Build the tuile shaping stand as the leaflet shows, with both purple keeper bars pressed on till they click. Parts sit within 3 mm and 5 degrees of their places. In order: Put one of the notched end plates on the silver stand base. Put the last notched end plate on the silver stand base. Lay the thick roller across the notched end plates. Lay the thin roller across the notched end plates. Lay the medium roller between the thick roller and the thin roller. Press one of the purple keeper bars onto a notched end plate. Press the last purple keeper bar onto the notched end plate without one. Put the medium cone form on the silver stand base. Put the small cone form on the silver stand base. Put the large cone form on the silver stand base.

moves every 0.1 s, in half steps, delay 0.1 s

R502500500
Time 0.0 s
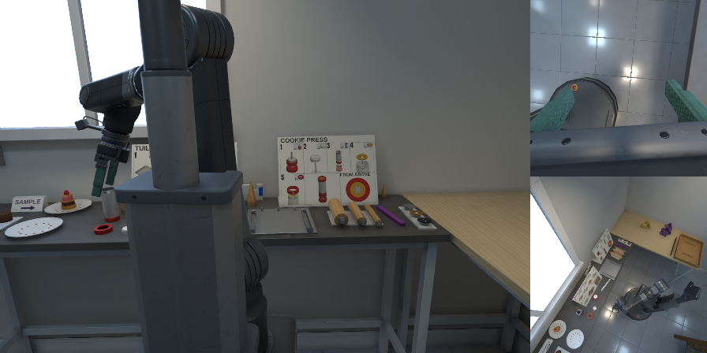C515 R391562462468594491483503599110e472477405

B503503500
B509512500
B518524500
B526535500
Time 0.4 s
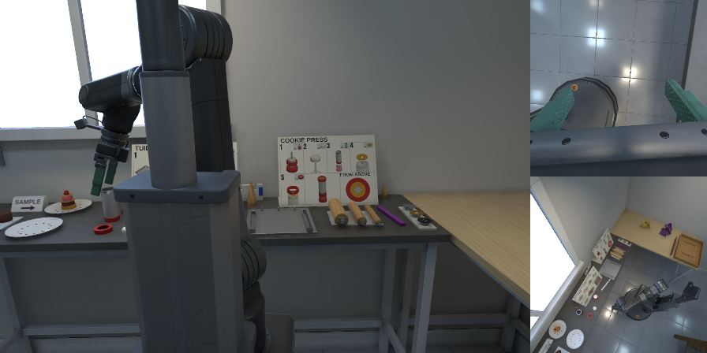C515 R389562464468594492483503599110e471477406

R497502504 B532543500
B536547499
B537548499
B535546500
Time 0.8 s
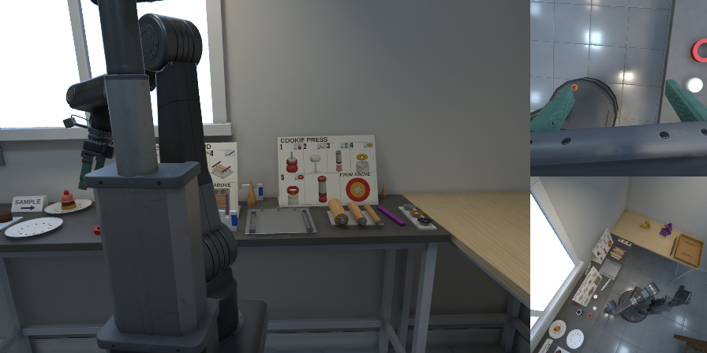C515 R372562481468594491483503599110e455477421

B530541500
B524532500
B516521500
B508510500
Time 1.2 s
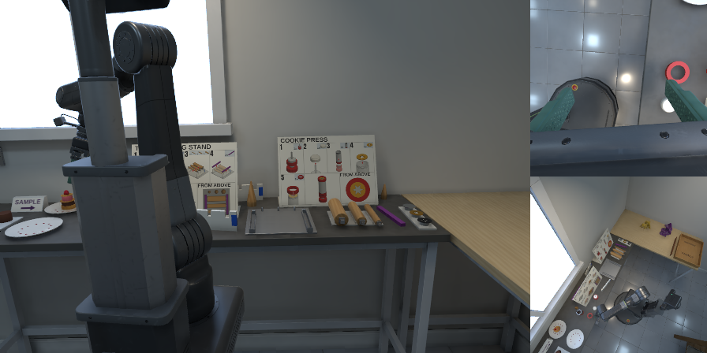C515 R357562495469595491483504599110e440477436

hold
hold
hold
hold
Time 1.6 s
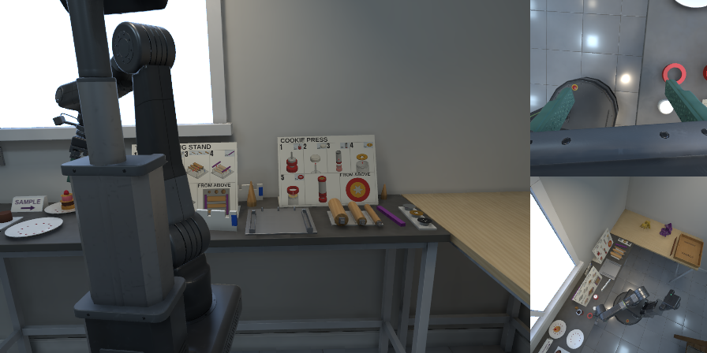C515 R357562496468594491483503599110e437477438

hold
hold
R502498500
R502490500e500492500
R502474500e500476500
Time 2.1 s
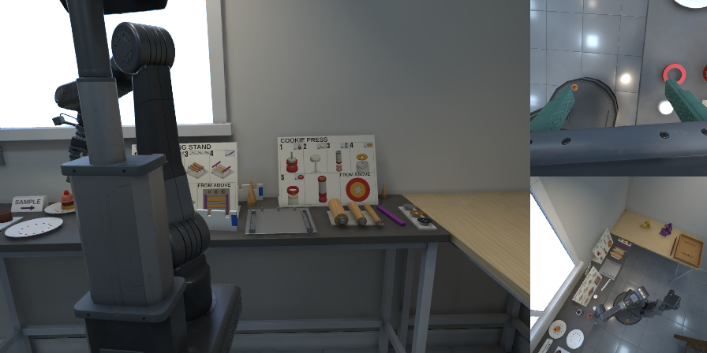C515 R356562496468595491483503599110e437477438

R502458500e500462500
R502450500e502456500
R502448500e502456498
R502454500e502458500
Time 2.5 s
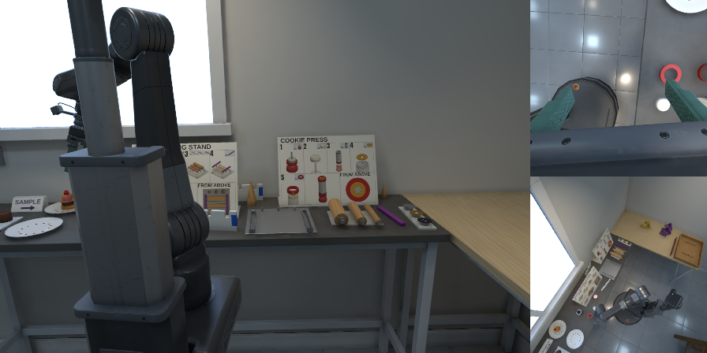C515 R356551496468595491483503599110e438468438

R502466500e498460502
R502482500e496470503
hold
hold
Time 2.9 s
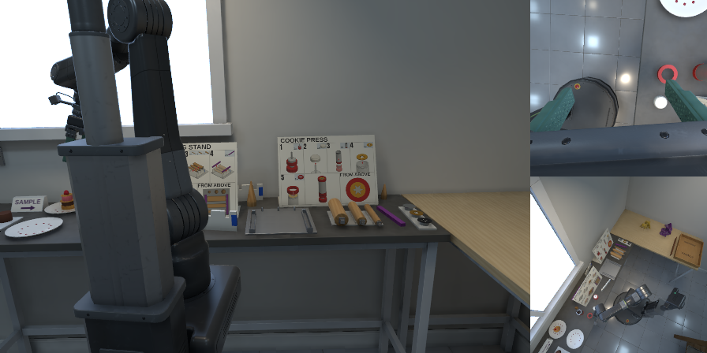C515 R356547496468594491483503599110e437462438

hold
R502498500
R502500500500500500460
R508504499498494498460
R514508500494488497460
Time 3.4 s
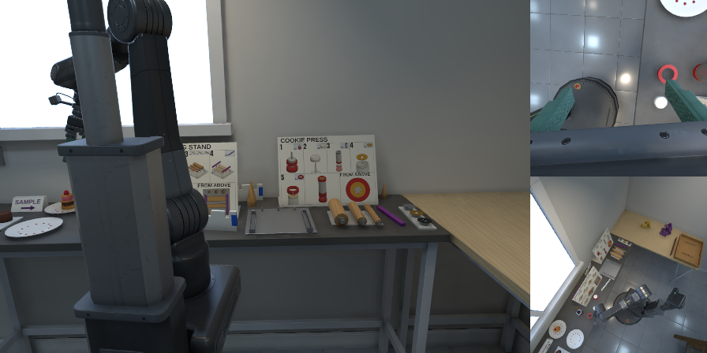C515 R356547496469595491483504598110e437462438

R520512501490484497500
R524516499487482496500
R528518498485478496460
R530518498486476498460
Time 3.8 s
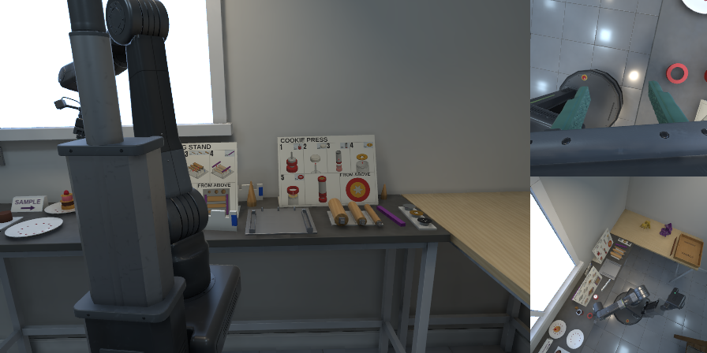C515 R361551496474594478469513594050e434463442

R534520497484472498500
R538520499482470498500
R540522501482468500500
R543520502482468500500
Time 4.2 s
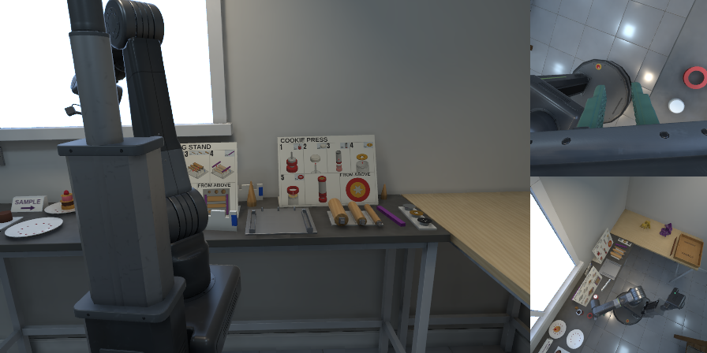C515 R368555496480591464452523585030e431463447

R545520502482468500500
R545522504482466502500
R547524508482466502500
R552524509484466502500
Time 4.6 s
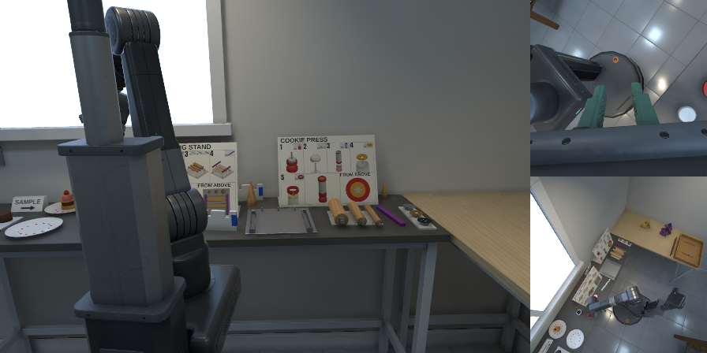C515 R377559497489585448433532567030e426466455

R554526511484466502500
R554526511486466500500
R554528513488464500500
R556528513488464500500
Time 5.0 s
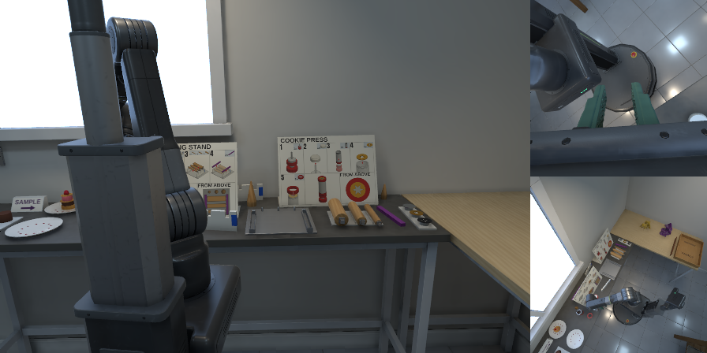C515 R389566500505578437417538541030e421470466

R556528515488464500500
R557528517490464499500
R554526515492462499500
R554526515492462501500
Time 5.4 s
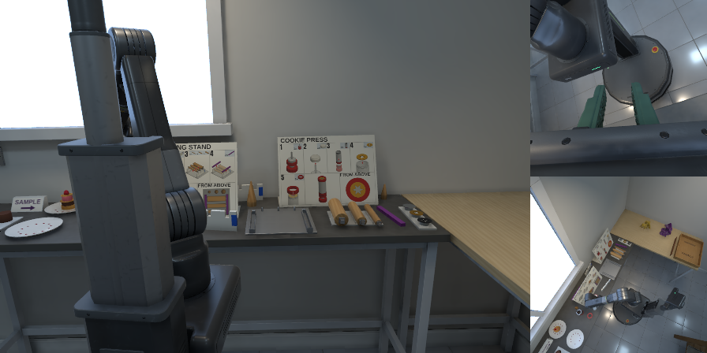C515 R399571503519573434410540518030e418473471

R553524517492464501500
R551524517492464501500
R549524518492464503500
R549524518493464505500
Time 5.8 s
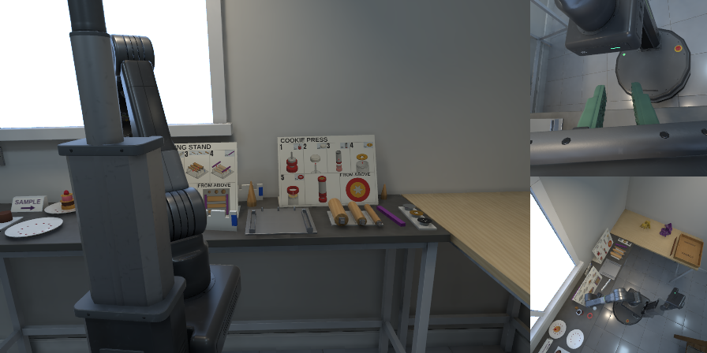C515 R411578507538569438409538487030e415477478

R549522520493464505500
R549522520491462505500
R547522520491462507500
R549522522491464507500
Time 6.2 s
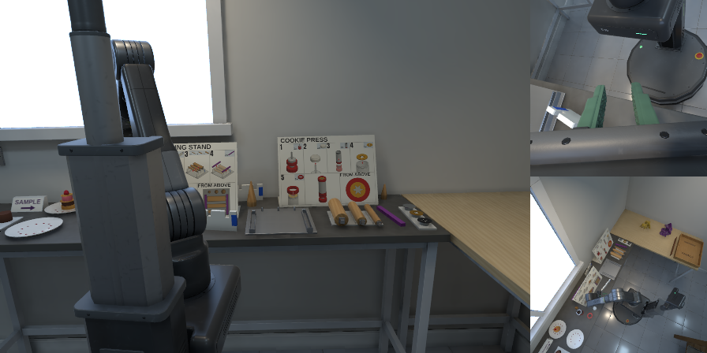C515 R420582511549567444413533464030e414479481

R550522524491464507500
R550522524491464507500
R547520522493466507500
R545518520493470505500
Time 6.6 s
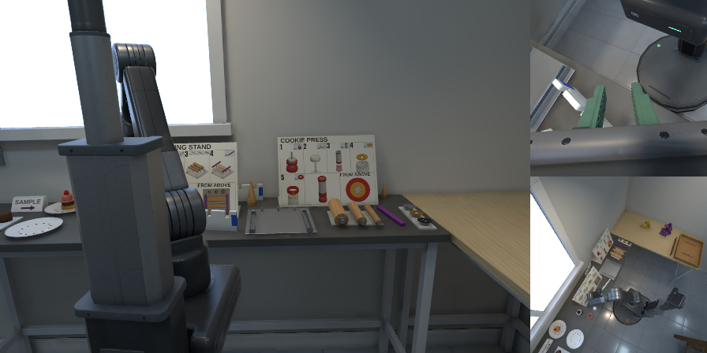C515 R430587516559566453424525440030e414480484

R539514519494474503500
R530512516494478503500
R519506508496486503500
hold
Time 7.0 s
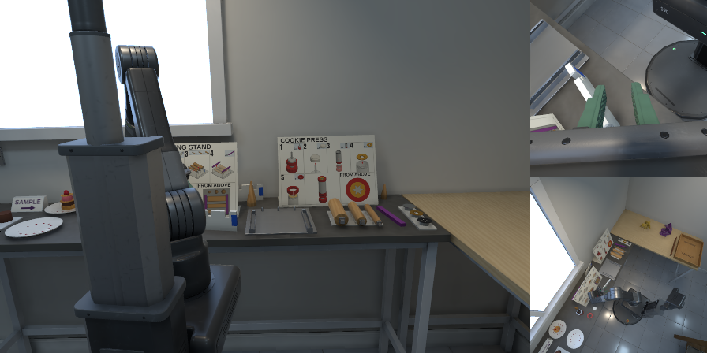C515 R438590520564566461435520426030e415481486

hold
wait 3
R501498496
R503498496
hold
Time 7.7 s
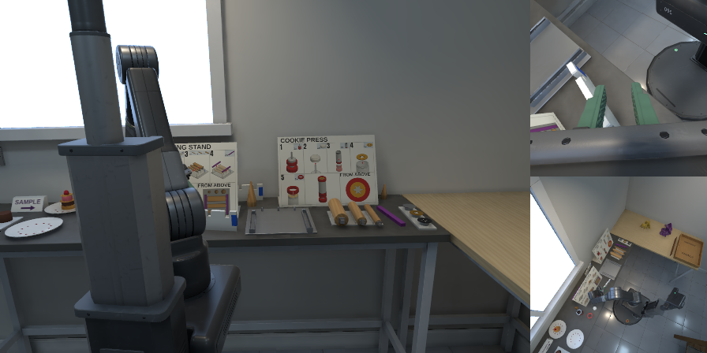C515 R438590520565566462436519426030e416481486

hold
hold
R512502500498494498500
R521504505496490499500
R525504507492484499500
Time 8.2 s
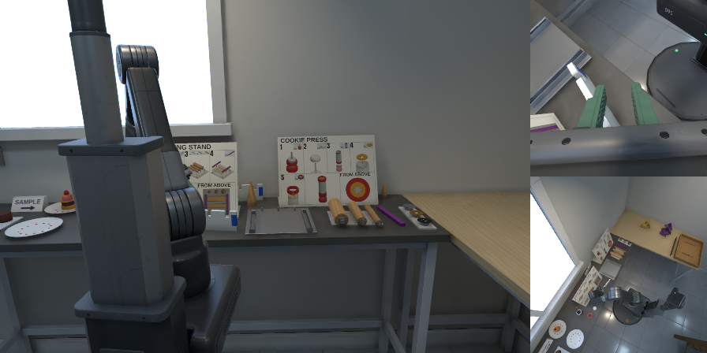C515 R439590520565565462437519425030e416481486

R525504509492482499500
R528506510490478497500
R532508512490476497500
R534510514490474499500
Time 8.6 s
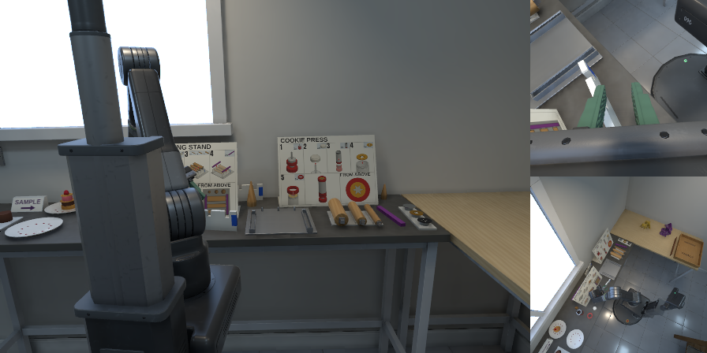C515 R445592523572562468450514415030e416483488

R534510516490472501500
R534510516490470503500
R532510514491472505500
R526508513491476505500
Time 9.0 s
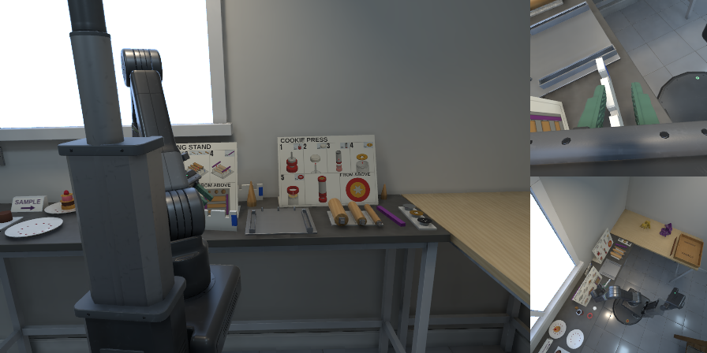C515 R451594526576561477466507406030e417483489

R522506511492480503500
R517508508494484501500
R511510505496488501500
R504508503
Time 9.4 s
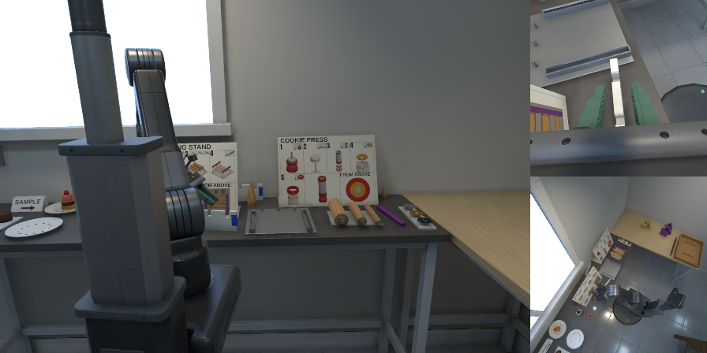C515 R456596529578561485480500402030e419483490

R502502500
hold
hold
R502510498500500502500
R500524498
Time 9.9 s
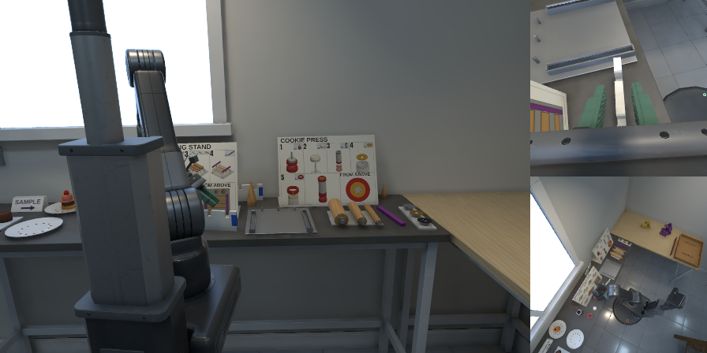C515 R456597529578561486483500402030e419483491

R500532498
R500532498
R502530498
R502524498
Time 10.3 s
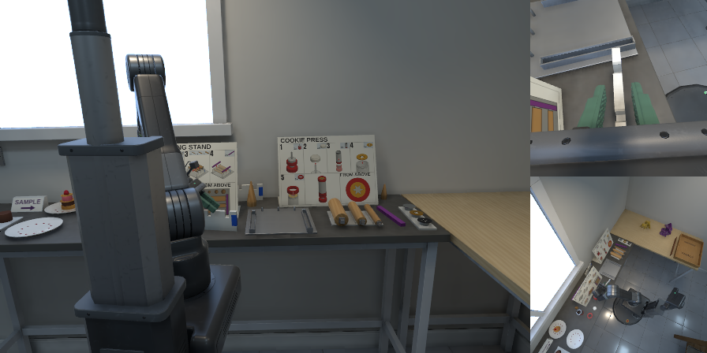C515 R456604529577562486483499402030e417488496

R502518498
R502510498
R500504498
hold
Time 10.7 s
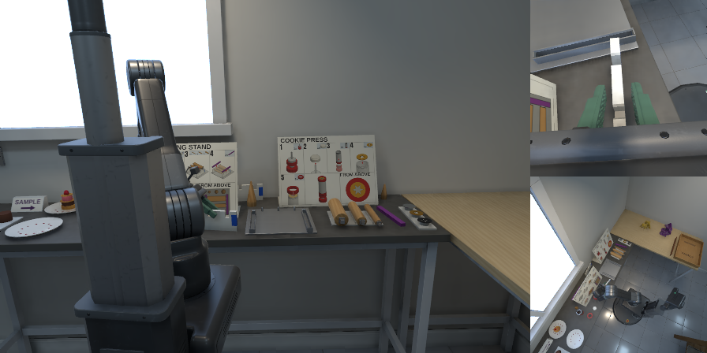C515 R456607529577562486483500402030e416489498

R502500498502500500470
hold
hold
hold
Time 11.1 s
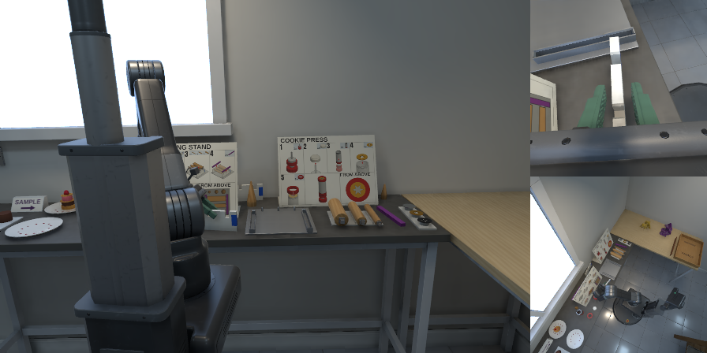C515 R456608529578562486483500402030e416489498

hold
hold
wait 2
R506480499500498500500
R514458500500494500500
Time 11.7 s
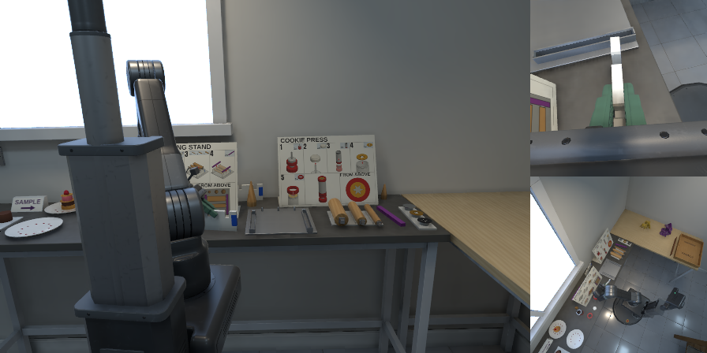C515 R456608529578562486483500402012e416489498

R533442508498484500500
R551434517496474501500
R564430524494466501500
R568426525496462499500
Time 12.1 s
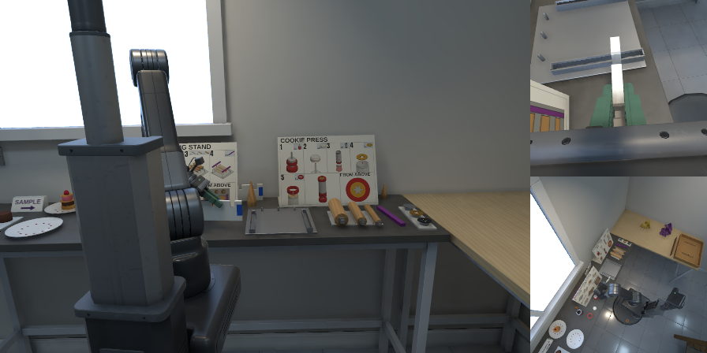C515 R463597532578562494494498400012e423482490

R570424527496460501500
R568424527498460500500
R570426527498462502500
R572430527499462504500
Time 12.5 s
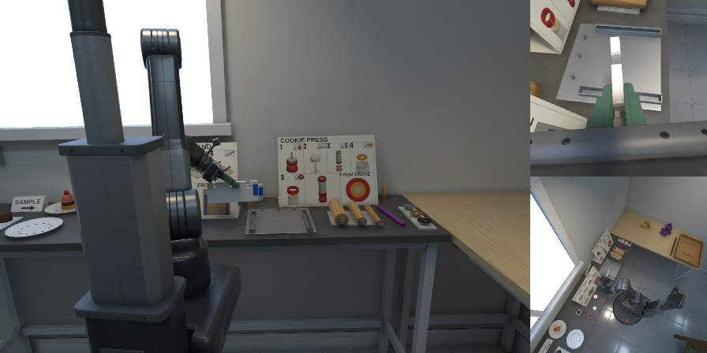C515 R479580538576563517525495403012e440469472

R572434525501462506500
R572440523501462506500
R571448521501462506500
R569456519503462508500
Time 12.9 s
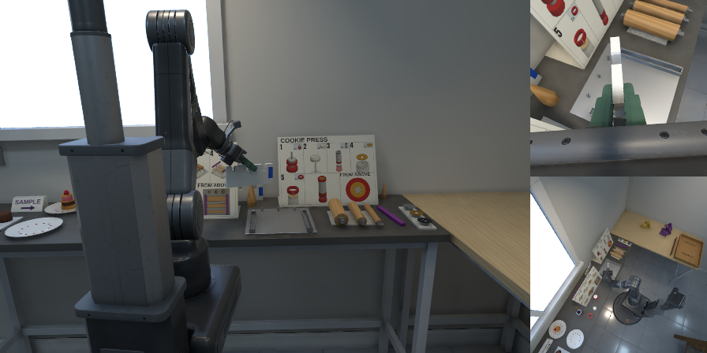C515 R492568543567566534548496412012e447465460

R564466514503462508500
R562476508505462507500
R557488504507462507500
R553496501505464507500
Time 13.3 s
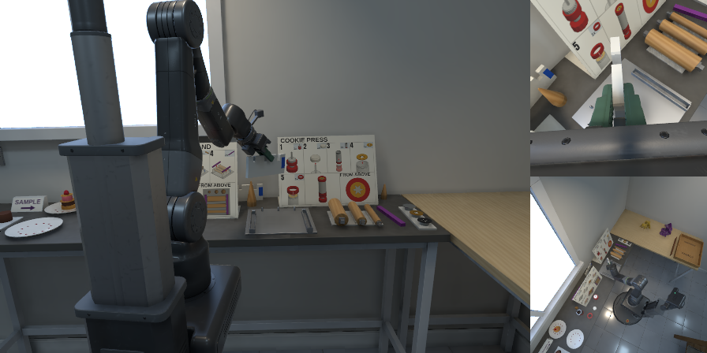C515 R507561546551568552570501429012e453463450

R538502499505472505500
R524502501504484503500
R520498501504490499500
R516502500504490499500
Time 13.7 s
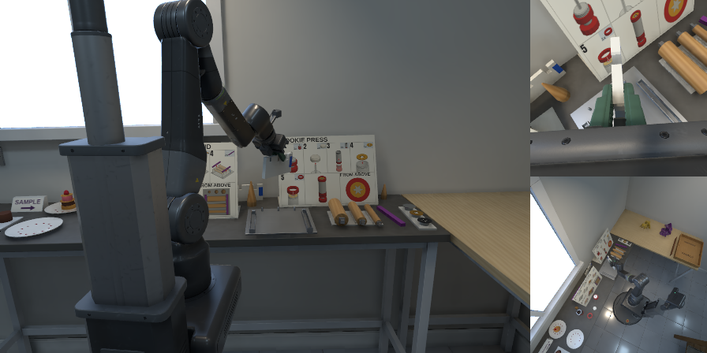C515 R515561546537568564583507445012e457463450

R511510494500488502500
R509512493501488504500
R521522493503482504500
R537540493506472503500
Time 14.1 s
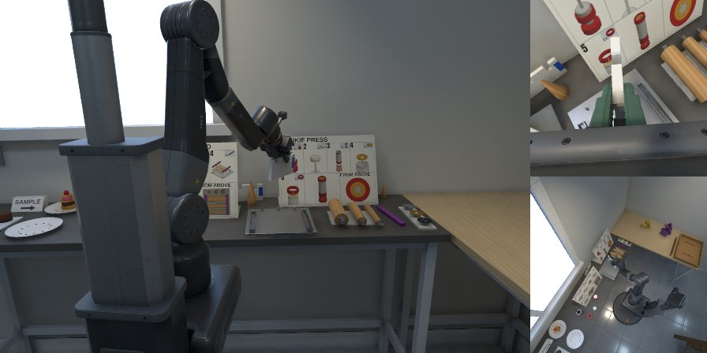C515 R518563546531567567587508452012e460464451

R551562491508466501500
R555578489508464497500
R549586489505466493500
R543588492503470492500
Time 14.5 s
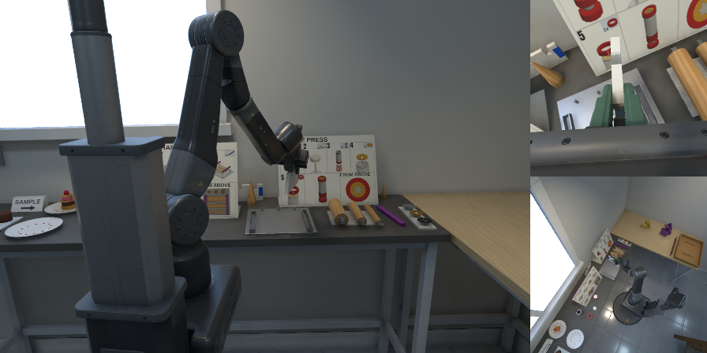C515 R530578544511563577597510477012e482472463

R533582493501474490500
R526572497500478488500
R516556498501482490500
R510540499499488494500
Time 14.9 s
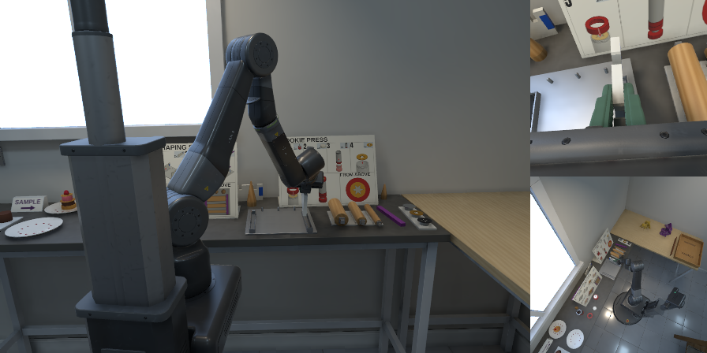C515 R536593543502562578600503494012e495480470

R504524497499494496500
R500510498
hold
hold
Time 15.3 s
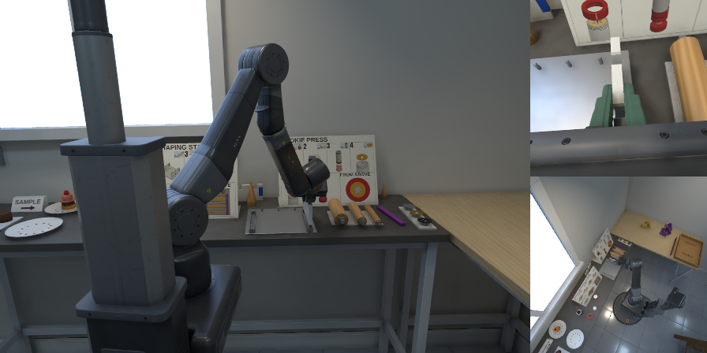C515 R538599543500562578600500500012e500484473

hold
hold
hold
R496496499
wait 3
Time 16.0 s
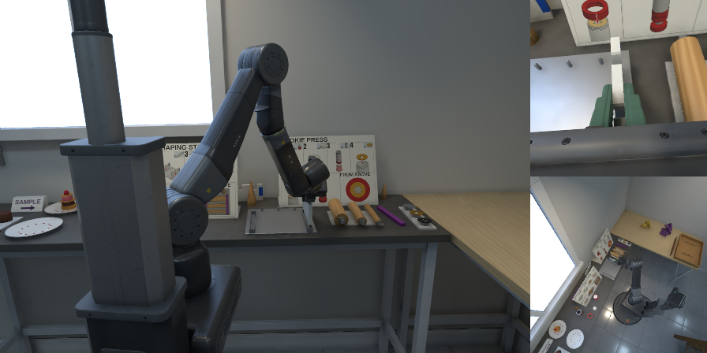C515 R538599543500562578600500500012e500484473

R496502503502498500500
R494508503
R496512503
R498514500
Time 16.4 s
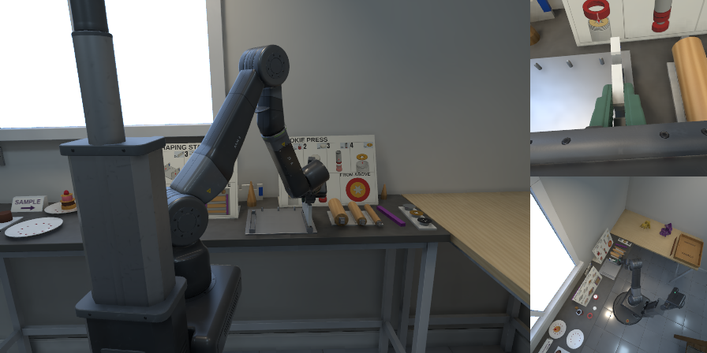C515 R537601544499562579600500501012e500485473

R498516498
R498518498
R498520500
R498514500
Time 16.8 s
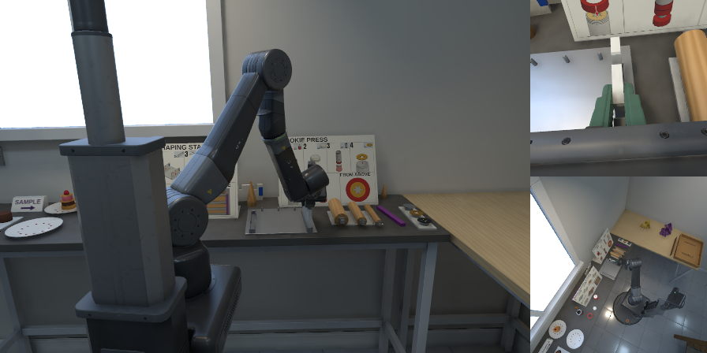C515 R537604544500562579600500501012e502487475

hold
R498502500
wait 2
R498502500500500500514
R498502500500500500509
hold
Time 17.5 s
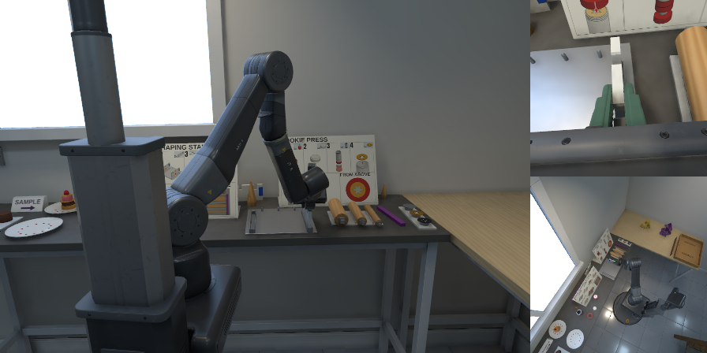C515 R537606544499562579600500501012e503488476

hold
hold
hold
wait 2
R498480498
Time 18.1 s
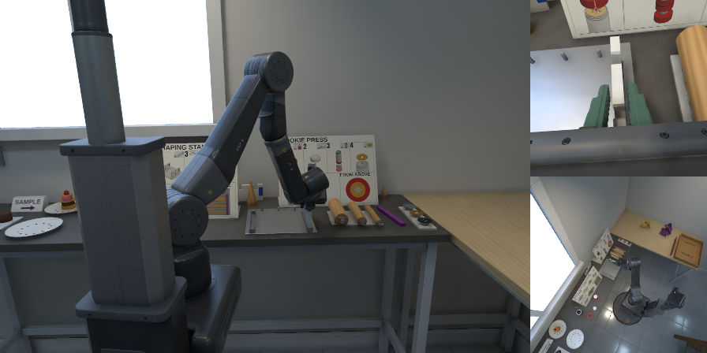C515 R537606544499562579600500501021e503489477

R496460503500498500500
R489446520498498500500
R479442541494496501500
R462448564492494503500
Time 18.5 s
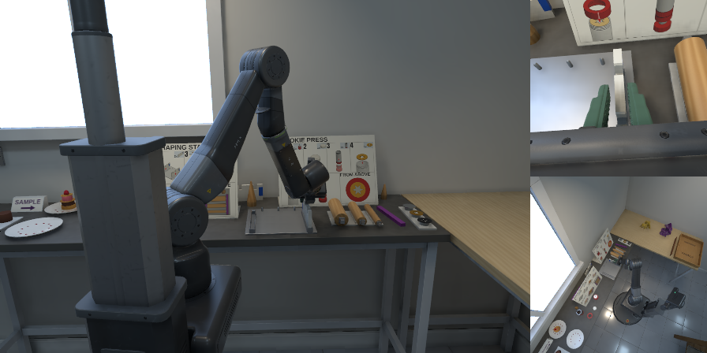C515 R537599546499562578600500502021e500485474

R450454577493492505511
R439462585495492507500
R435466583495494507500
R432468582493494507500
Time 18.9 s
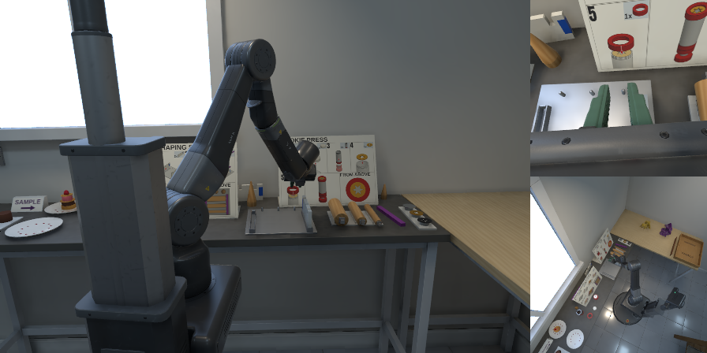C515 R527590562493566575600504506021e491481476

R430470580493494505500
R428478578490494503500
R427488574488494502500
R429498570488496498500
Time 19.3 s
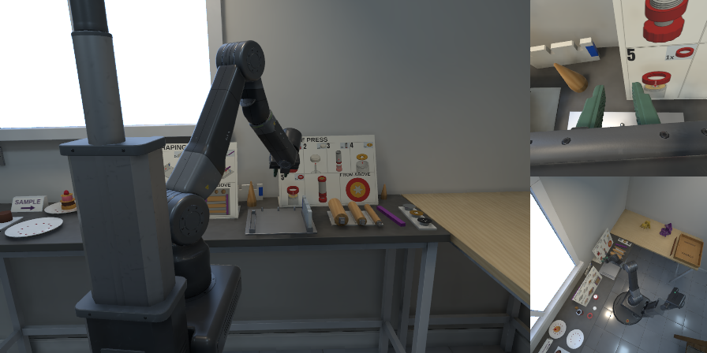C515 R511584581487571569599508511032e483482484

R430508568487498496500
R434518565485498494500
R442526562485496494500
R453530557485496494500
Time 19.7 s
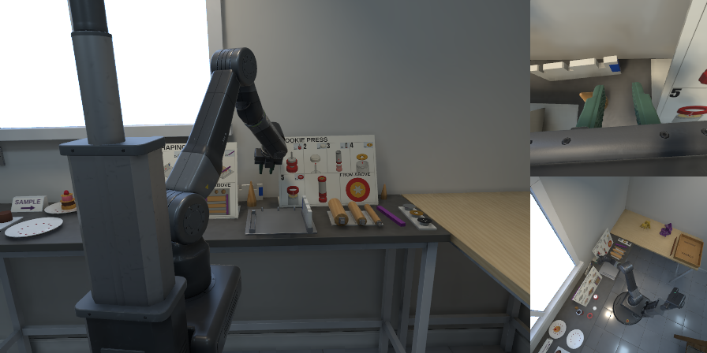C515 R498586594488578562599506512032e480485491

R465534553483498494500
R480534545483500494500
R495532537485500494500
R507526525489500493500
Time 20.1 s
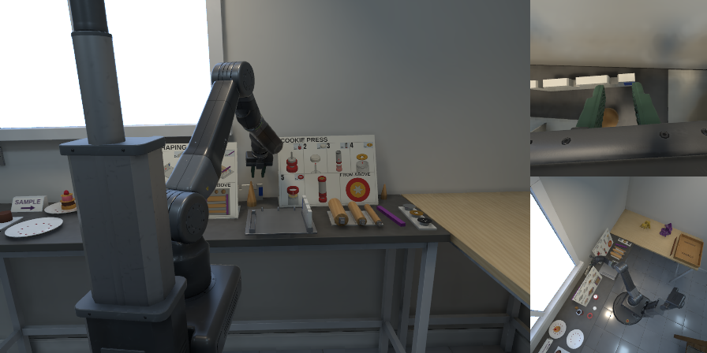C515 R491594606491585551599503513032e478493502

R510520517491502493500
R505510507
hold
R499498496500500500500
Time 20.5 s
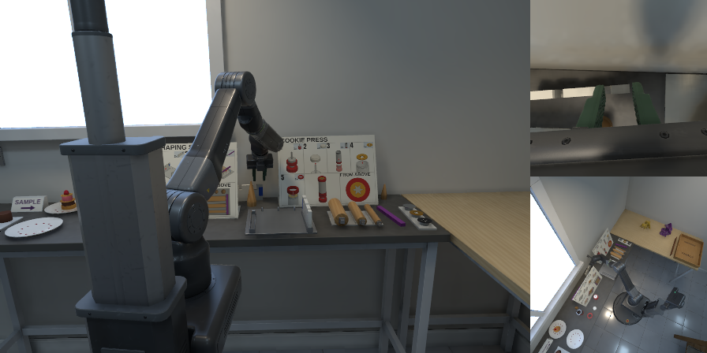C515 R493598611495589545599500512032e479499507

hold
R500500498
R500510498
R499522496
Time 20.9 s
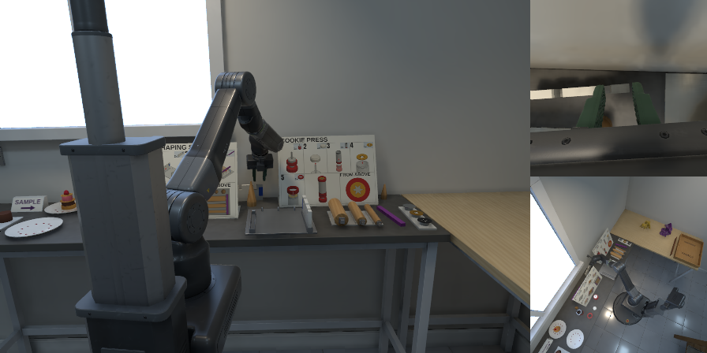C515 R493598611495589545599500512032e479499507

R499530494
R499532496
R499530496
R500524498
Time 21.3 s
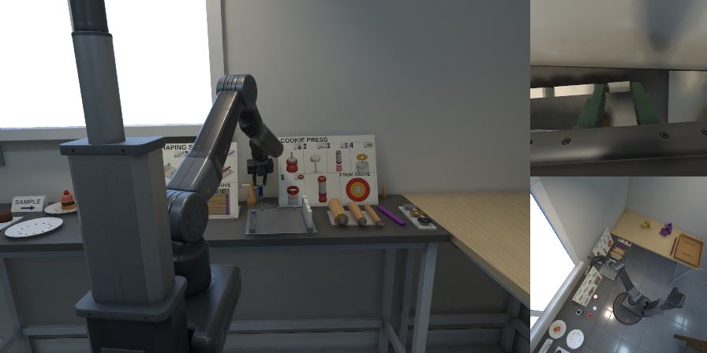C515 R493604610495589545599500512032e480501509

R500516498
R498510498
hold
hold
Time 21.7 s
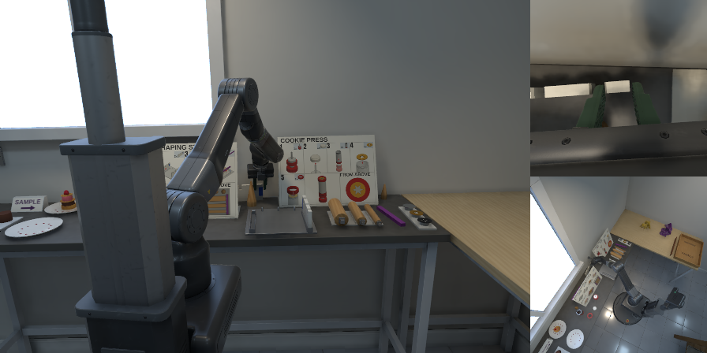C515 R493609610495589545599500512032e481503510

R500498498500500500468
hold
hold
hold
hold
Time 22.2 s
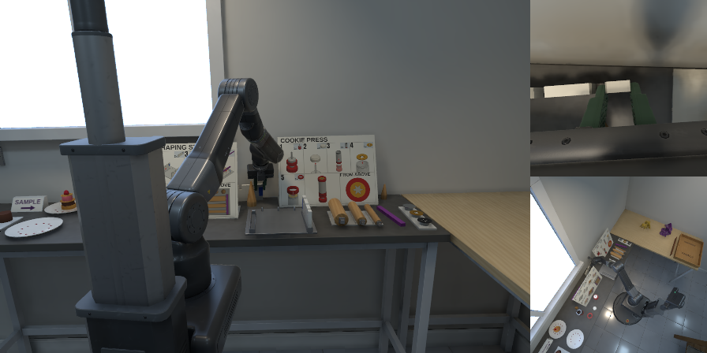C515 R493609610495589545599500512026e481503510

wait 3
R497478496
R495456495502502500500
R494428487508504501500
R497412474514506500500
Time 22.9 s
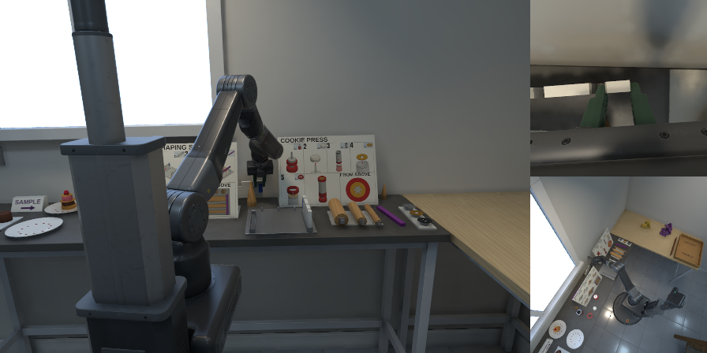C515 R493603609495589546599500511026e480501508

R509402460518508498500
R520404451518510498500
R537412443516510496500
R550422437513510494500
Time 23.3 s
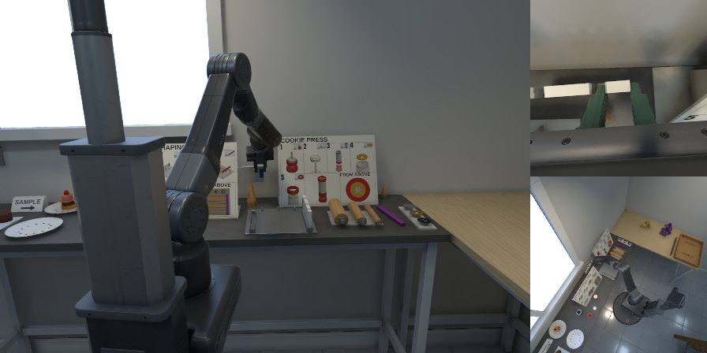C515 R495583601500582557600497504026e476487495

R561432431509508493500
R567442428507508491500
R573454426505506491500
R577464425503504490500
